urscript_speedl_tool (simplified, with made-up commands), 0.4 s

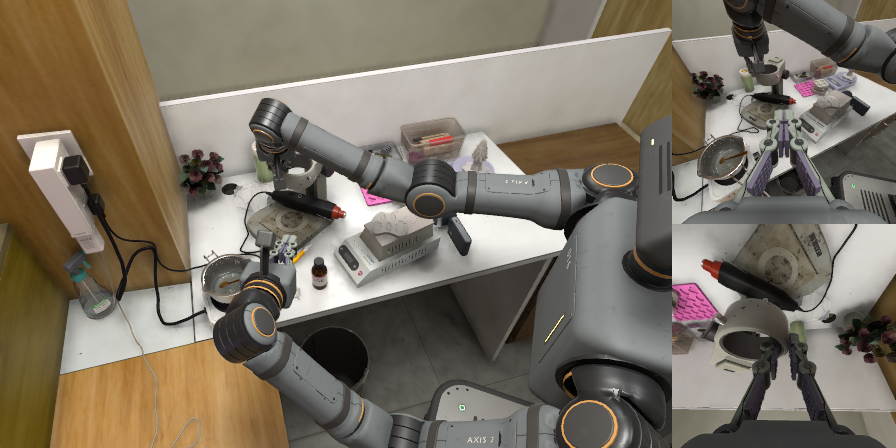R -132 700 806, -5 88 46, -99 0 -12, 12. L -85 624 511, 16 33 93, 99 -2 -16, 0. Camera 899, 0 74 67, 100 0 0

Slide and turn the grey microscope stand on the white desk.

right: speedl(in_tool([0.018, 0.032, -0.009, -0.04, -0.01, -0.08]), a=5)
right: rq_move(254)
left: speedl(in_tool([0.001, 0.001, 0.001, 0.00, 0.00, 0.00]), a=5)
left: rq_move(255)
